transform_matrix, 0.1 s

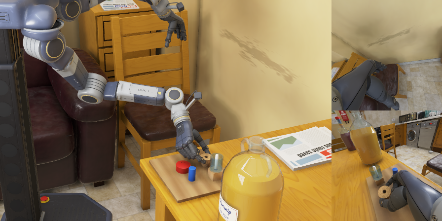R 599 -280 46, 66 -29 -69, -40 -92 0, 21, tips 16 22 124, 15 73 125, 6 44 73, -10 40 65, -21 39 59. L 520 236 271, 3 -5 -100, -63 -77 2, 96, tips 15 12 123, 21 -106 124, 4 -106 125, -13 -107 122, -28 -104 102. Base. Camera 398 -1660 950, 4 88 -47, 100 -3 2
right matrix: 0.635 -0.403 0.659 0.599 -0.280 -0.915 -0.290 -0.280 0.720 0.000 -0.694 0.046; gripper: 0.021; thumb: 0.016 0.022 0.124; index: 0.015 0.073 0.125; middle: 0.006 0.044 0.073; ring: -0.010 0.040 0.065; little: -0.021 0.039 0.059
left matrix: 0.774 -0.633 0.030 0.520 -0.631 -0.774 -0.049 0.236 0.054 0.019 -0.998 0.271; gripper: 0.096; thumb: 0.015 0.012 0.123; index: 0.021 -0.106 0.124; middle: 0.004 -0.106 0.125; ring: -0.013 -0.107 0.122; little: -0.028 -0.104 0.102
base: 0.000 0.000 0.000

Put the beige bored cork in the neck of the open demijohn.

right matrix: 0.635 -0.403 0.659 0.599 -0.280 -0.915 -0.290 -0.279 0.720 -0.001 -0.694 0.047; gripper: 0.006; thumb: 0.018 0.047 0.117; index: 0.019 0.049 0.118; middle: 0.006 0.044 0.070; ring: -0.010 0.040 0.062; little: -0.020 0.039 0.056
left matrix: 0.774 -0.633 0.031 0.520 -0.631 -0.774 -0.048 0.236 0.054 0.018 -0.998 0.271
